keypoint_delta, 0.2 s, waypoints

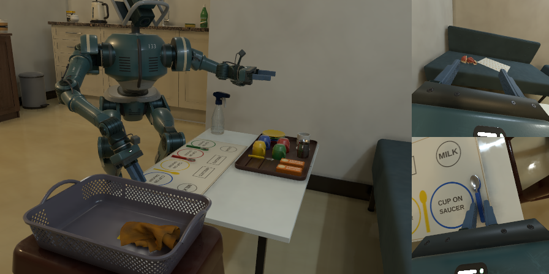R -207 521 1087, 49 85 -19, -39 1 -92, 17. L 276 195 1454, 93 0 -37, -37 6 -93, 88. Base. Camera 543, 1 31 95, 100 -4 0

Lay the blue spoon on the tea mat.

R500500500503499507498499494 L500500500500500500500500500 B500500500
